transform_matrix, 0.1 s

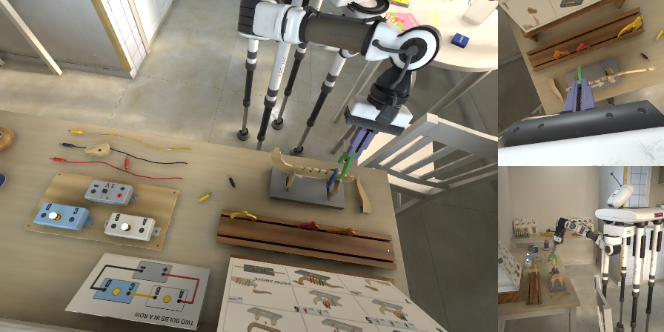R 623 -248 1004, 28 -20 -94, -59 -81 0, 5. Base. Camera 774 -615 1432, -41 25 -88, 38 92 8
matrix: 0.756 -0.591 0.281 0.623 -0.554 -0.807 -0.205 -0.248 0.348 -0.001 -0.937 1.004; gripper: 0.005
base: 0.000 0.000 0.000

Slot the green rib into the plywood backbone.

matrix: 0.809 -0.512 0.290 0.599 -0.483 -0.859 -0.170 -0.243 0.336 -0.003 -0.942 0.978; gripper: 0.000
